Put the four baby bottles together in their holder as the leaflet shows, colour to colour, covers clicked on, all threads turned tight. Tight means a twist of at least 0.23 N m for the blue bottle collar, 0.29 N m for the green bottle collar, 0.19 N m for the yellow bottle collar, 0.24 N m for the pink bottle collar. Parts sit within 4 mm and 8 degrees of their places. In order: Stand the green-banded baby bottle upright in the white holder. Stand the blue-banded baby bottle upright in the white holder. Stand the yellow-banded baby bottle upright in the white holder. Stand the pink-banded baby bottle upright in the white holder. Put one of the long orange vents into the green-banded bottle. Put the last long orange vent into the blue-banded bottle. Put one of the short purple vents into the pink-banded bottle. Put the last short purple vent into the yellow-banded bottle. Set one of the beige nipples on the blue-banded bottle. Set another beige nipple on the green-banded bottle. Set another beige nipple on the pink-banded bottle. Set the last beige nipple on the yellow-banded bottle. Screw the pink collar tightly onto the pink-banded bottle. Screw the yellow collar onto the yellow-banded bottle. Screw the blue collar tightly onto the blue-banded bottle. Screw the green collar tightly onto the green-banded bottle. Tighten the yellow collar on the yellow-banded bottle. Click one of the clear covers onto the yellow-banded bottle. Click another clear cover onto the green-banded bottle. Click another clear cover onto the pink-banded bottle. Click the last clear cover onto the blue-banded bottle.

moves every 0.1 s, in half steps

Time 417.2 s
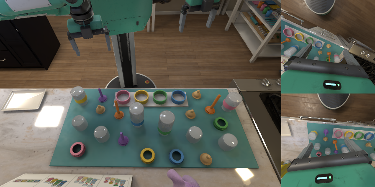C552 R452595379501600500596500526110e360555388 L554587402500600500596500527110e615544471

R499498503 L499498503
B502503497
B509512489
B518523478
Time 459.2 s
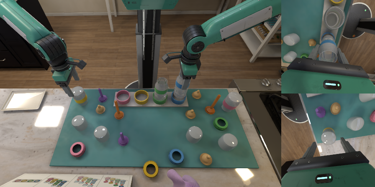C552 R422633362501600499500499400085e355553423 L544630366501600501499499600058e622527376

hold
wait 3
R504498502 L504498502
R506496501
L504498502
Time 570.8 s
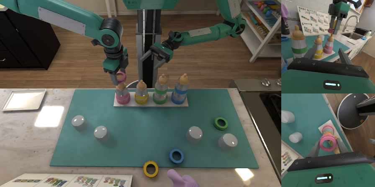C552 R475622366501600500538500592059e389532379 L504629392436511424423498564076e625622467

L444544485507462496500
L445538479504462495500
L446536474502462496500
L448534472501462497500
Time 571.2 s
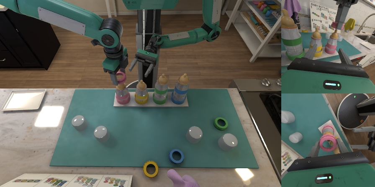C552 R475622366501600499538500592059e389532379 L493638387461515409408499540076e598634475

L448532472497462499500
L448530472493464500500
L451528473491464501500
L453524476489468502500
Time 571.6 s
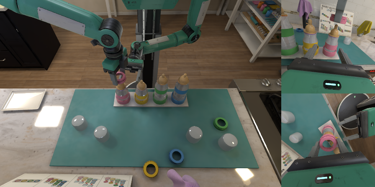C552 R475622366501600500538500592059e389532379 L482644382484512402401500516076e571638475

L463518484489476502500
L476512490491484501500
L491506497494492502500
L500500500
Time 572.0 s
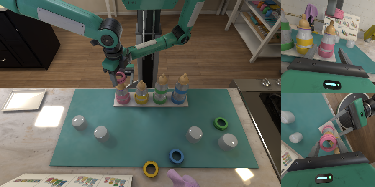C552 R475622366501600500538500592059e390532379 L475648378501503400400499499076e558637471

L502498503500500500500
hold
hold
hold
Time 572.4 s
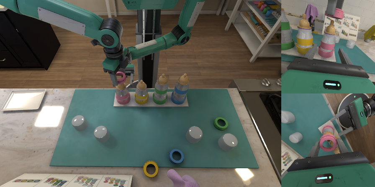C552 R475622366501600500538500592059e389532379 L475648378501503400400499499076e558637471

hold
L503498501
hold
R501500502
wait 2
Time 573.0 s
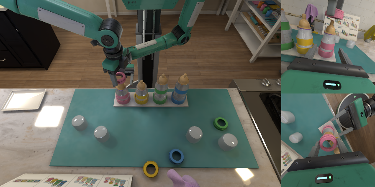C552 R474622366501600500538500592059e389532379 L475648378501503400400499499076e558637471

hold
L504500488
L505500472501502497500
L504500459
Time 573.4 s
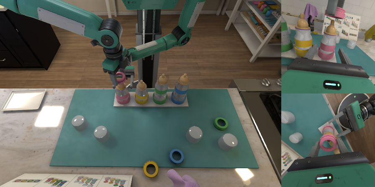C552 R474622366501600499538500592059e389532379 L476648373500504400400501500076e558637469

L503498455499500498500
L501498458
L502498467
L503498476
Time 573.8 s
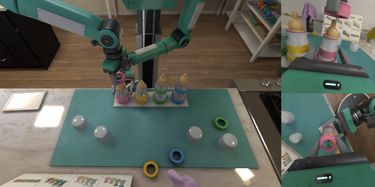C552 R474622366501600500538500592059e389532379 L476649365501503400400501499076e556637464

L502498484
hold
hold
L503498501500500500474
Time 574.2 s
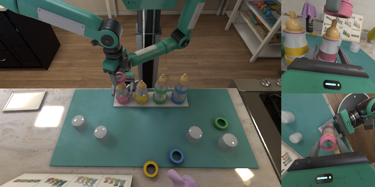C552 R475622366501600500538500592059e389532379 L476649363500503400400501500076e556637462

hold
hold
L502498503
hold
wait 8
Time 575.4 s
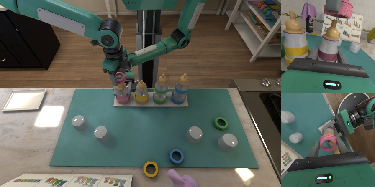C552 R475622366501600500538500592059e389532379 L476648363500503400400501500058e556637462

R505516504
R506536506
R506548506
R505550504
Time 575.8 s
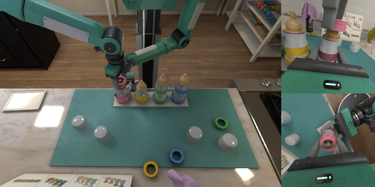C552 R475630366501600500538500592059e391536378 L476648363501503400400501500058e556637462

R502542503
R502528503
R501518502
R502516503498502501500
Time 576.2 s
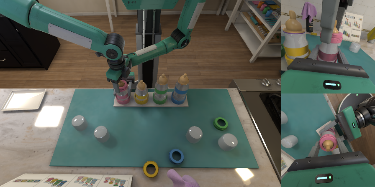C552 R475636366500600499538501592059e392540377 L476648363501503400400501500058e556637462

R502516503500514500500
R502510503502534499500
R502510503502566499500e493518504
R502510503500592500500e495518503
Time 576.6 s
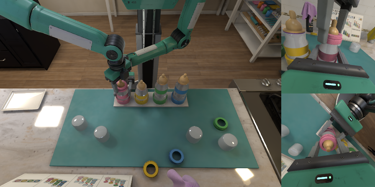C552 R475636366500600499568501573059e392543378 L476648363500504400400501500058e556637462

R502508503500604500500
R502508503501604497500
R502508503501604497500
R502508503500608500500
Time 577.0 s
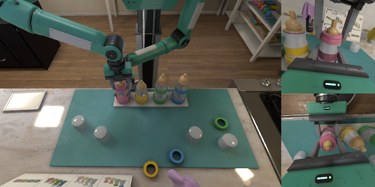C552 R475636366501600499600500504059e390547380 L476648363500504400400501500058e556637462

R502508503500606500500e497528507
R502508503502606499500e497524507
R502508503502606499500
R503508505500606500500
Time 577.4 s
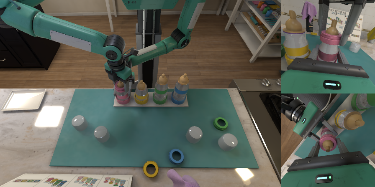C552 R475637366500600499574499432059e388552381 L476649363500504400400501500058e556637462

R503508505500606500500
R502506503502606499500
R502506503501606497500e495526511
R503506505502606499500
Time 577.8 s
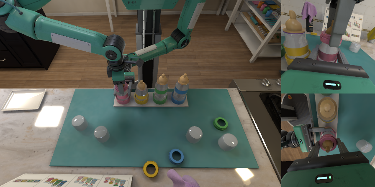C552 R475637366500600499504499400059e387558383 L476648363500504400400501500058e556637462

R503506505502608499500
R505506504502608499500
R502506503502606499500e499526510
R502506503501606497500
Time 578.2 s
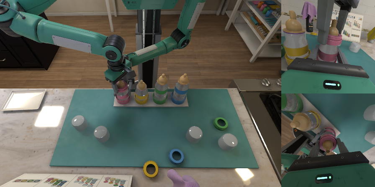C552 R475637366500600499432499427059e386563385 L476649363500504400400501500058e556637462

R505506504501606497500
R505504504500604500500e499528510
R504504502502606499500
R504504502501606497500
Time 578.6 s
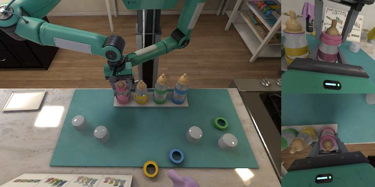C552 R475637366500600499400500497059e386568388 L476649363500504400400501500058e556637462

R502504503499606498500e499526513
R504504502499606498500
R504504502502606499500
R504504502502606499500
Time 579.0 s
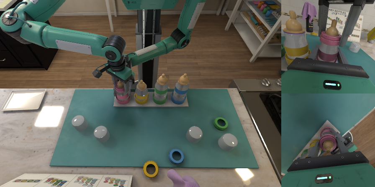C552 R475637366500600499427501568059e386574390 L476648363500504400400501500058e556637462

R504504502499606498500e502526513
R502502503499600498500
R504502502499564498500
R504502502500524500500
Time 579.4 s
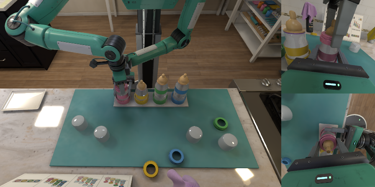C552 R475637366500600499475501597059e386579393 L476648363500503400400501500058e556637462

hold
hold
R502502503502500499515
hold
hold
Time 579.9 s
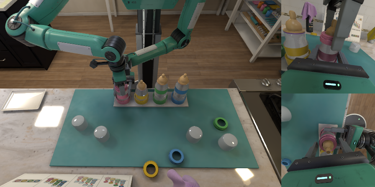C552 R475638366500600500476500597074e386579393 L476648363500503400400501500058e556637462

hold
R504498502497492499500
R504498502498478501500
R501498502500452500500
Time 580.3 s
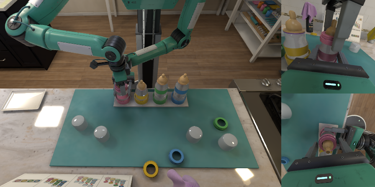C552 R475638366500600499468501595074e386579393 L476648363500503400400501500058e556637462

R503498501500424500500
R501498502500406500500e496470486
R501498502500400500500
R501498502500400500500
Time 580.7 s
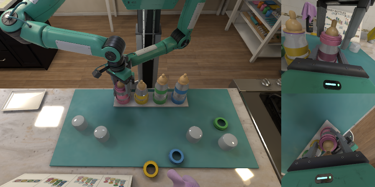C552 R475638366501600499417501556074e385574390 L476648363500503400400501500058e556637462

R502498503500400500500
R502498503498398501500
R502498503498400501500e503472486
R503498501500400500500
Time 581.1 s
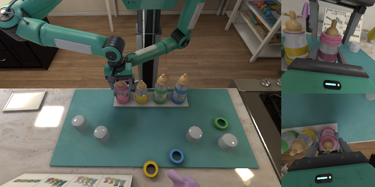C552 R475638366501600499401500483074e386568388 L476648363501503400400501500058e556637462

R503498501500400500500
R501498502500398500500
R501498502500400500500e504472488
R502498503500400500500
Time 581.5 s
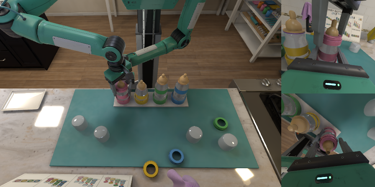C552 R475638366501600499440500420074e386563385 L476648363501503400400501500058e556637462

R502498503500398500500
R502498503500400500500
R503498501498400501500
R503498501498398501500e507474488
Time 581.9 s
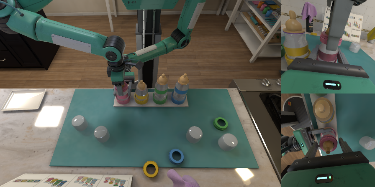C552 R475638366501600499512499401074e387558384 L476648363501503400400501500058e556637462

R501498502500400500500
R501498502501400502500
R501498502501398502500
R504498502500400500500e509476489
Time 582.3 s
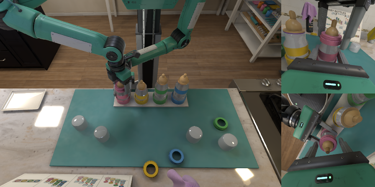C552 R475638366500600499577499436074e388553381 L476648363500503400400501500058e556637462

R502498503500400500500
R501498502500400500500
R501498502500400500500
R502498503500400500500e512476489
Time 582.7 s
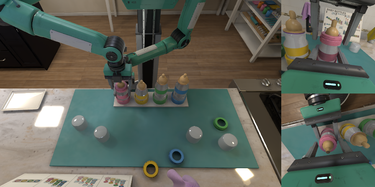C552 R475638366501600499600499506074e390549380 L476648363500503400400501500058e556637462

R504496502498398501500
R501498502498420501500
R501498502500462500500
hold
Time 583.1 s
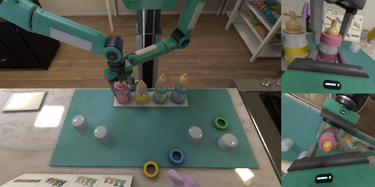C552 R475638366501600499582500557074e391545378 L476648363500503400400501500058e556637462

hold
R502500503500500500481
hold
R501498502
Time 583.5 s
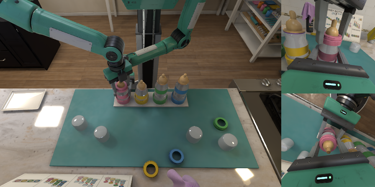C552 R475638366501600499582500558059e391545378 L476648363501503400400501499058e556637462

R504498502
hold
R504498502500500500494
R504498502500504500500
R504500502500516500500
R502502503500534500500
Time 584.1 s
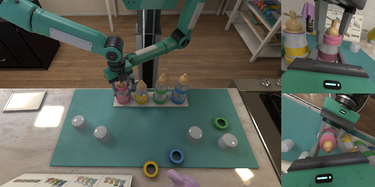C552 R475638366501600499583500556059e391545378 L476648363500503400400501500058e556637462

R502502503500562500500
R502502503500588500500
R502502503500600500500e494520506
R502502503500604500500
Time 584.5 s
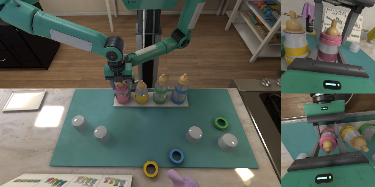C552 R475638366501600499600499499059e390549380 L476648363500503400400501500058e556637462

R502502503502604499500
R502502503502604499500
R502500503502602499500e497522507
R502500503500602500500
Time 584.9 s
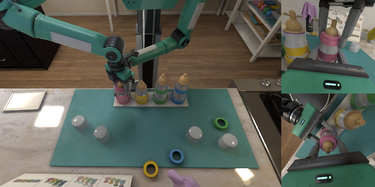C552 R475638366501600498571498430059e388554382 L476648363500504400400501500058e556637462

R502500503503602501500
R502500503502602499500
R502500503502602499500e497522509
R502500503502602499500
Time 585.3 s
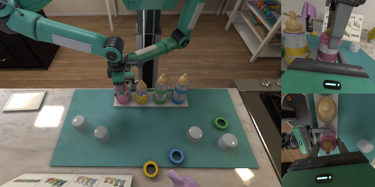C552 R475638366501600498502498400059e387559384 L476648363500504400400501500058e556637462

R502500503502600499500
R503500505502602499500
R503498505502600499500e498522508
R503498505502600499500
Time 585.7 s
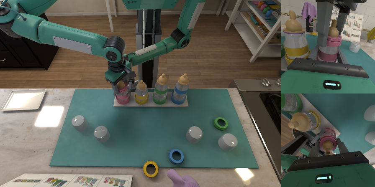C552 R475638366500600498440499420059e386564386 L476648363500504400400501500058e556637462

R503498505502600499500
R503498505502600499500e499524510
R503498505502602499500
R505498504501602497500
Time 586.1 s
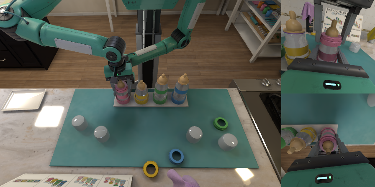C552 R475638366500600498400500492059e386570388 L476648363500503400400501500058e556637462

R505498504501602497500e498522511
R505498504501600497500
R504498502501600497500
R504498502501600497500
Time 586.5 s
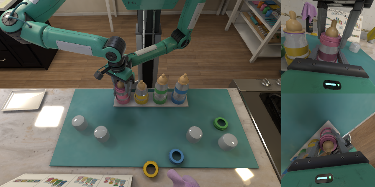C552 R475638366500600499421501562059e386575391 L476648363499503400400501501058e556637462

R504498502501606497500e502524513
R504498502500598500500
R504498502500564500500
R503498501500526500500
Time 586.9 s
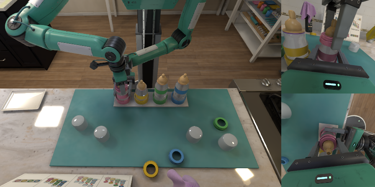C552 R475638366501600499473501596059e386580393 L476648363499503400400501501059e557637462

hold
hold
R503498501500504500516 L502498503500496500517
hold
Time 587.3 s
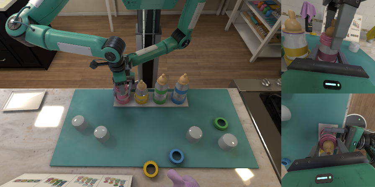C552 R475638366501600499475501597067e386580393 L476649363499504400400501501065e556637462

hold
L503498501
R502498503498494501500 L503498505
R502498503498460501500 L505498521
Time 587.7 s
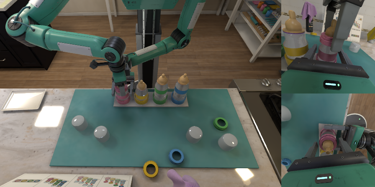C552 R475638366501600499474501597075e386580393 L476648363500504400400501500076e556637462

R502498503500424500500 L505498543
R501498502500410500500 L506498563
R501498502500406500500e500472486 L513498573
R502498503500404500500 L536498553
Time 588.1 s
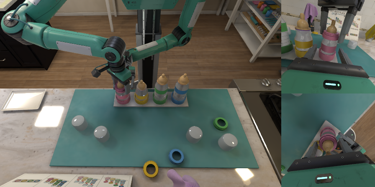C552 R475638366501600499422501563075e386575391 L477648375500504400400501500076e559637470

R501498502498404501500 L560498525
R503498501498406501500 L583500505
R503498501501406502500e503472486 L592500496e583500505
R504498502501404502500 L577500496
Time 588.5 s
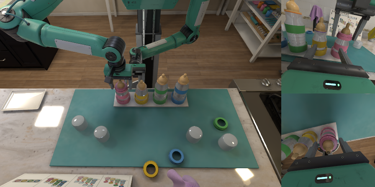C552 R475638366501600499400500496075e386570388 L493648378500504400400501500076e574638475

R501498502500406500500 L553498496
R499498503499406498500 L528498498
R499498503500406500500
R501498502500404500500e505474487
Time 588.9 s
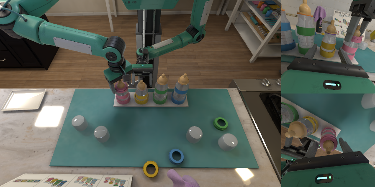C552 R475638366501600499421500438075e386565386 L500648378500504400400501500076e580637475

R502498503500404500500
R503498501500404500500
R503494501500412500500
R501478502500446500500
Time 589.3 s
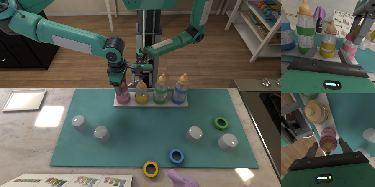C552 R475638366501600499488499401075e387560384 L500648377500504400400501500076e580637475

R501454502
R503428501500496500500e494458494
R505410497498496501500e499448491
R511418481498490501500
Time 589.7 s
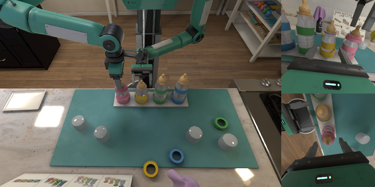C552 R476624365501600498499498400075e386552383 L499648378500504400400501500076e580637475

R517440464498482501500
R523470448496472501500
R526498439494466502500
R526518434492464503500
